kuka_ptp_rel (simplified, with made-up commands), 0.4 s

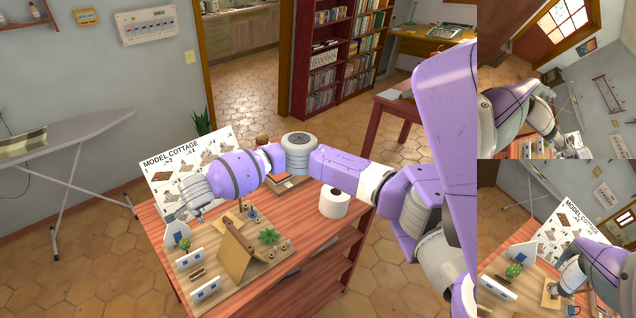R joints 110 50 -84 87 48 -100 87, 583 -362 979, -12 -10 -99, 55 -84 2, 20, tips 15 23 124, 15 71 126, 6 44 74, -10 40 66. L joints 76 45 -11 135 63 -74 127, 481 96 1269, 29 -95 -5, -90 -30 31, 96, tips 15 12 123, 21 -106 124, 4 -106 125, -13 -107 122. Torso joints 428. Base. Camera 379 162 1597, 10 -79 -61, -100 -7 -7

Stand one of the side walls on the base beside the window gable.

R: PTP_REL {A1 -1.88, A2 -18.34, A3 -3.20, A4 -20.09, A5 -1.45, A6 -0.28, A7 -1.78}
R: GRIP(19.4)
L: PTP_REL {A1 0.40, A2 -0.05, A3 -0.08, A4 0.01, A5 0.04, A6 -0.20, A7 0.14}
SET_torso({t1 -0.9})
